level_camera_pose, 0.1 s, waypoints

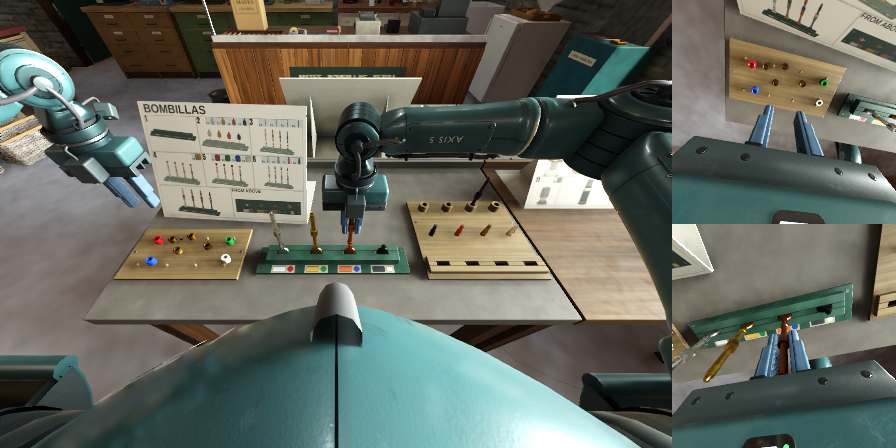R 32 364 298, 0 100 0, 100 0 0, 15. L -377 302 315, -1 100 0, 100 1 0, 30. Base. Head 0 50. Camera 492, 0 77 64, 100 0 0
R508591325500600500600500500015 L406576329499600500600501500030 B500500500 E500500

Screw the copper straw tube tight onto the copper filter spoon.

R508594325500600500600500499008 L406576329500600500600500500030 E500499
